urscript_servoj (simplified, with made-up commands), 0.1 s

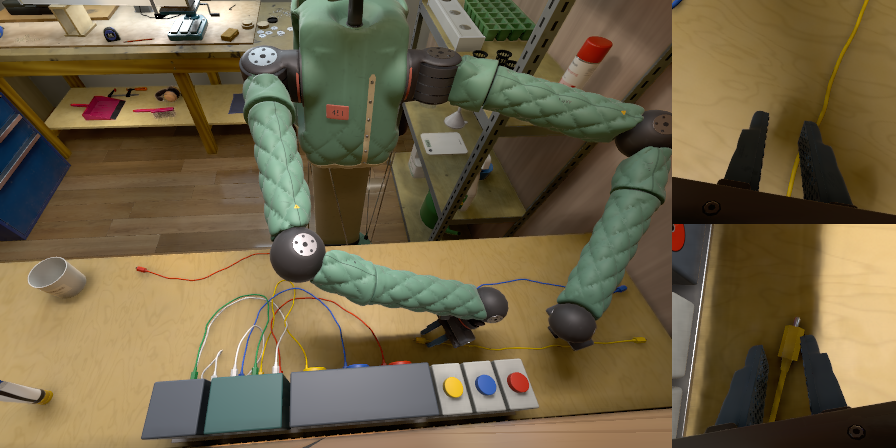R joints 82 -6 -109 78 -106 103 -19, 711 206 1000, 15 -55 -82, -96 -27 0, 26. L joints 95 62 -121 99 -114 91 -35, 714 597 1035, -14 56 -82, 97 24 0, 25. Torso joints 887. Base. Camera 928 -90 1909, -57 4 -82, 5 100 2
right: servoj([1.4294, -0.1030, -1.9046, 1.3603, -1.8515, 1.8009, -0.3300])
right: rq_move(194)
left: servoj([1.6596, 1.0894, -2.1162, 1.7225, -1.9847, 1.5931, -0.6054])
left: rq_move(198)
set_torso([0.887])
set_base([0.000, 0.000, 0.0000])

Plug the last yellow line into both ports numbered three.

right: servoj([1.4405, -0.1163, -1.9366, 1.3435, -1.8129, 1.7880, -0.2880])
right: rq_move(173)
left: servoj([1.6606, 1.0862, -2.1243, 1.7197, -1.9836, 1.5861, -0.6026])
set_torso([0.890])
set_base([0.000, 0.000, 0.0002])
